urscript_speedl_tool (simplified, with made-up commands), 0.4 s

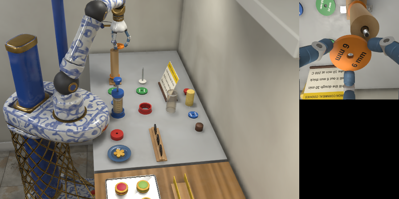R -133 900 1759, 0 100 0, 39 0 92, 55, tips 0 -33 147, 32 19 146, -32 19 147. Base. Camera 1165, 3 59 81, 100 -4 0

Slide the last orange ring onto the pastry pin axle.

speedl(in_tool([0.080, 0.018, 0.016, 0.00, 0.00, 0.00]), a=5)
rq_move(182)
set_thumb([0.000, 0.000, 0.000])
set_index([0.000, 0.000, 0.000])
set_middle([0.000, 0.000, 0.000])
set_base([0.000, 0.000, 0.000])
